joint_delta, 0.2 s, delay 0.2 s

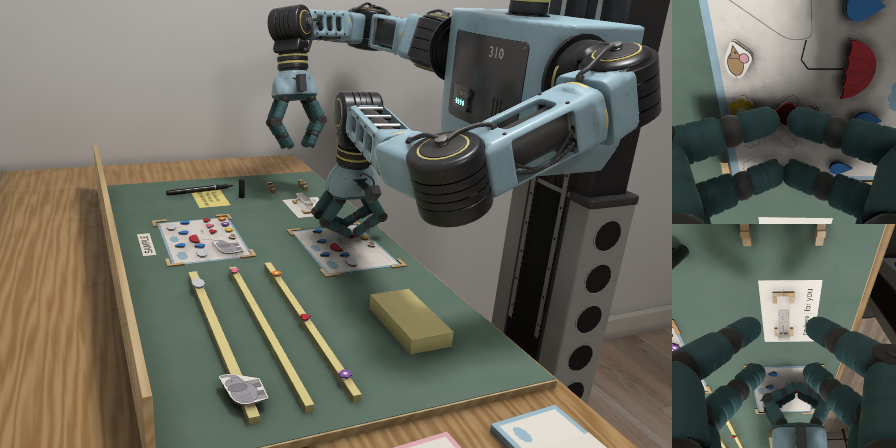R joints 104 92 -99 133 -76 84 41, 337 -278 132, -1 26 -97, -100 0 0, 28, tips 19 -22 131, 19 22 131, -19 22 131, -19 -22 131. L joints 69 10 -89 109 -111 90 98, 314 -65 16, 0 -7 -100, 100 1 0, 3, tips 19 9 110, 19 -10 110, -19 -7 108, -19 7 108. Torso joints 634. Base. Camera 737 875 451, -36 -85 -37, -93 37 5

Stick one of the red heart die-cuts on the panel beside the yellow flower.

Rt500500500i500500500m500500500r500500500 L497500495490496493487497t500498498i500505496m500501499r500500500 B500500500
